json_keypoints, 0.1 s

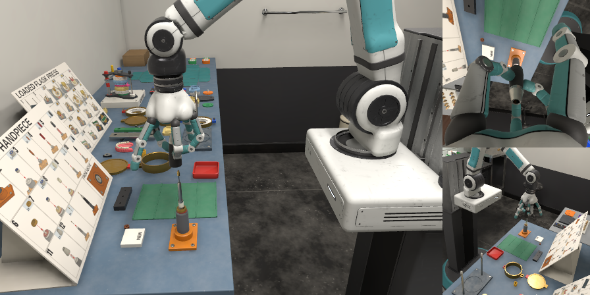R 492 24 206, 0 -1 -100, -78 62 0, 19, tips 0 -18 132, 89 -29 145, 11 14 133, -10 14 132, -90 -29 145. Base. Camera 392 720 558, -1 -90 -44, -100 1 -1
{"arm": {"points": [492.6, 24.6, 325.6, 507.7, 11.5, 205.7, 476.9, 35.9, 205.6], "thumb": [0.0, -17.7, 132.3], "index": [89.4, -29.0, 145.1], "middle": [10.7, 14.2, 132.7], "ring": [-10.2, 14.3, 132.2], "little": [-90.0, -29.5, 145.2]}, "base": [0.0, 0.0, 0.000]}

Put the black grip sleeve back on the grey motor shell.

{"arm": {"points": [485.4, 53.1, 349.8, 495.4, 47.3, 229.8, 474.1, 59.5, 229.9], "thumb": [0.0, -5.7, 123.3], "index": [89.3, -29.0, 145.2], "middle": [3.6, 3.3, 123.8], "ring": [-4.2, 4.3, 124.2], "little": [-90.0, -29.5, 144.2]}, "base": [0.0, 0.1, 0.000]}
